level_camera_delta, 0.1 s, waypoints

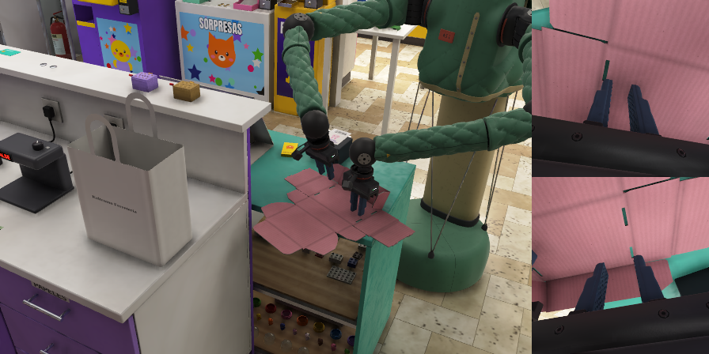R 199 909 1488, 24 95 19, -62 0 79, 34. L 289 967 1362, 0 100 0, -62 0 79, 21. Base. Camera 996, 0 53 85, 100 0 0

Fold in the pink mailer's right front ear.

R520495536489500513466 L475506493500501501540 B500500501
